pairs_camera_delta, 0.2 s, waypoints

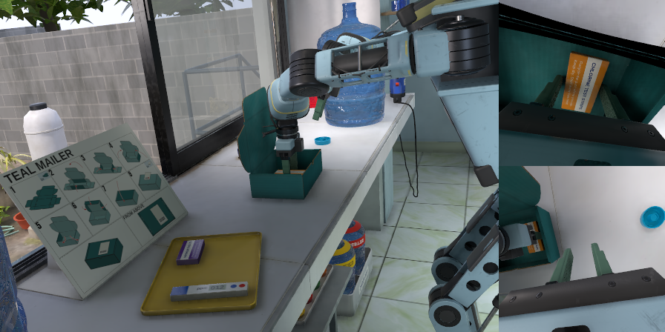R 227 -170 1590, -21 89 41, 34 -32 88, 34. L 131 24 1507, 11 94 31, 35 -33 88, 67. Base. Camera 524, -11 -94 -31

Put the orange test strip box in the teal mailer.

R: position x=+0 y=+0 z=+0 | L: position x=-4 y=-31 z=-11 rotation rx=-0.1 ry=+0.1 rz=+0.0 | base forward=+0 left=+0 turn_left=+0.0
